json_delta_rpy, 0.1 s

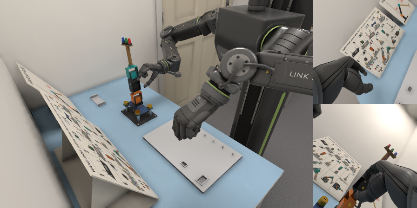R 495 -79 156, 76 31 -57, 53 22 82, 29, tips 12 10 104, 14 67 105, 5 37 62, -8 33 55, -18 33 50. L 473 339 213, 0 0 -100, -100 0 0, 14, tips 13 -21 105, 13 -58 105, 6 -36 62, -8 -34 56, -18 -33 50. Base. Camera 634 656 557, -21 -79 -57, -96 29 -4

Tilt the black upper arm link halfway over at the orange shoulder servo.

{"right": {"position": {"x": 1.7, "y": -4.6, "z": -0.8}}, "left": {"position": {"x": 0.0, "y": -0.3, "z": 0.1}}}
